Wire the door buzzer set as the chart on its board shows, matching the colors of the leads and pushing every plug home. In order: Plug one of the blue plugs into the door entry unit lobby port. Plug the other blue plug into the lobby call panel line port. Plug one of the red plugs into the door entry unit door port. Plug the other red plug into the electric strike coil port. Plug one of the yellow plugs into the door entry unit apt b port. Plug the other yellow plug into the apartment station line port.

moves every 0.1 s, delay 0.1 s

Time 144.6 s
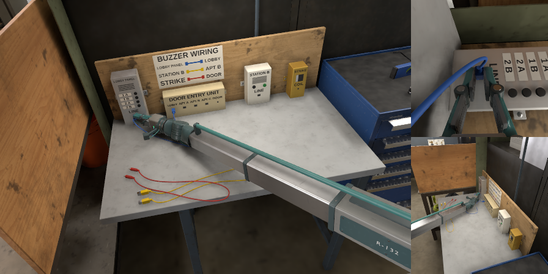C541 R406695516412500548500400500012e472691471

hold
hold
R500500500500500500514
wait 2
R500500500
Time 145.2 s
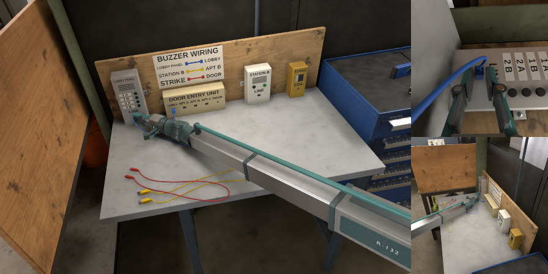C541 R406695516412500548500400500024e472691471

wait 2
R506500497500501500500
R512500494501501499500
R520498489503499497500
R525494485507495493500
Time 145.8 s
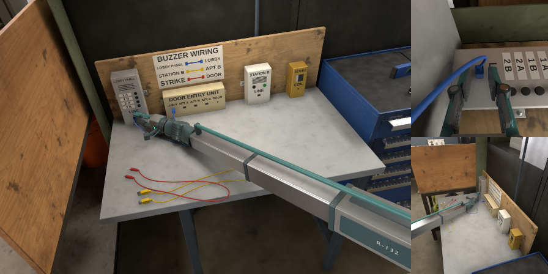C541 R407695516413500549500400500026e473691470

R527487481512491487500
R526479479516487482500
R521471477519485478500
R515466475520484477500
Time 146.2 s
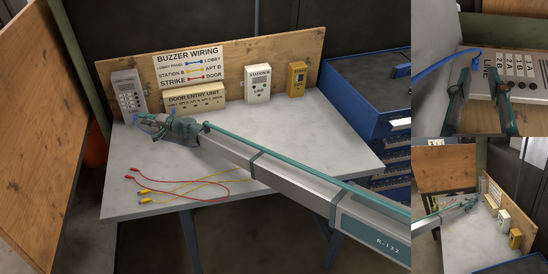C541 R415692510410505542489401489026e483685467

R511467467520484476500
R509473457520484476500
R510481447520484477500
R510487440520484477500
